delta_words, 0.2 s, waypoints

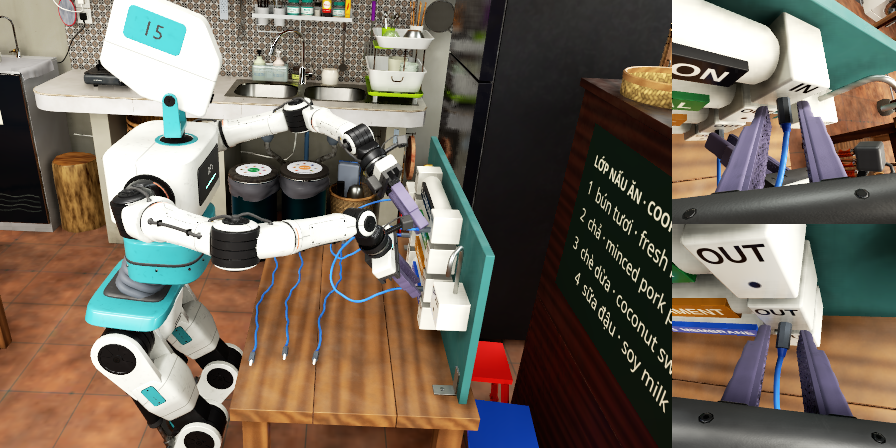R 220 732 1162, 57 77 28, 0 34 -94, 28. L 219 574 1173, 56 59 -58, -1 -70 -71, 28. Base. Camera 885, 2 44 90, 100 -4 0

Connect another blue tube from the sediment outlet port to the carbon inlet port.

R left 15 up 21 near 9 tipaway 0 open 1 L left 14 up 12 away 19 tipaway 2 ccw 4 tipleft 1 B500500500
